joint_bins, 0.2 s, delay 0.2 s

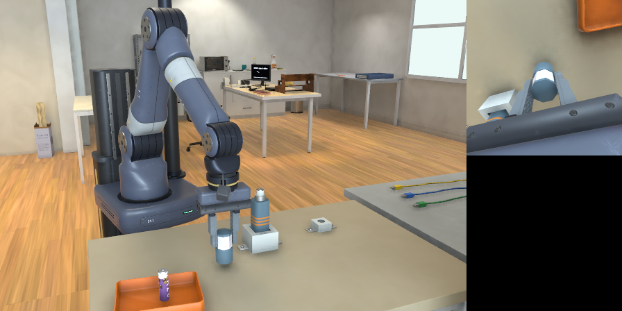R joints -1 37 90 0 52 -164, 507 7 65, 1 -1 -100, -25 -97 0, 36. Torso joints 502. Camera 1214 -432 480, -81 53 -26, 55 83 -1

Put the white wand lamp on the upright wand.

119 109 129 129 138 126 0 128
